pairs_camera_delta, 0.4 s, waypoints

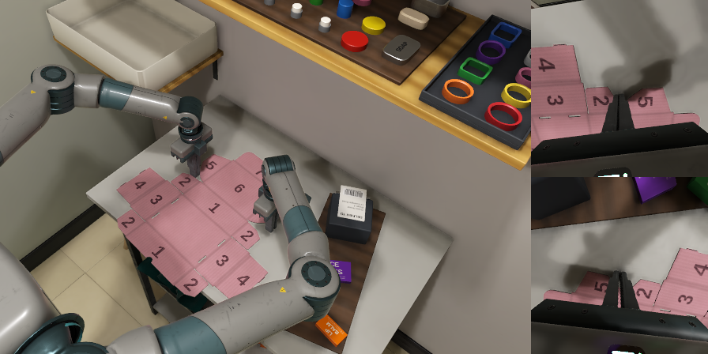R 16 142 1328, -6 62 79, -62 60 -51, 6. L -223 -16 1436, -6 61 79, 62 -60 51, 1. Base. Camera 1142, 6 -62 -78

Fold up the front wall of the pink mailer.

R: position x=-34 y=-14 z=-23 rotation rx=+5.8 ry=-4.1 rz=+5.4 grip=+40 | L: position x=-28 y=-12 z=-40 rotation rx=+0.1 ry=+0.5 rz=-0.4 grip=+6 | base forward=+0 left=+0 turn_left=+0.0
